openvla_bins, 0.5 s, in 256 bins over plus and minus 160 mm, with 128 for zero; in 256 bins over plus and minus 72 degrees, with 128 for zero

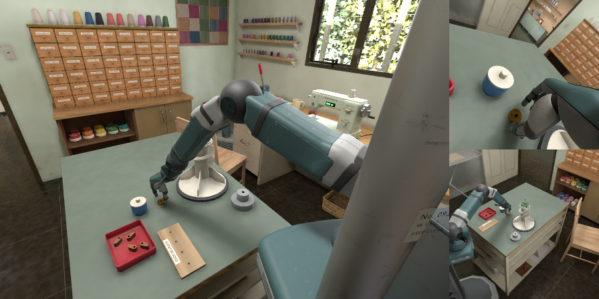R -259 192 913, -2 89 46, -76 -31 57, 26, tips 15 18 124, 15 75 125, 6 44 74. Base. Camera 635, 2 -89 -46

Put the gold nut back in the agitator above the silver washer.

128 140 135 128 128 128 71 128 128 128 128 128 128 128 128 128 128 128 128
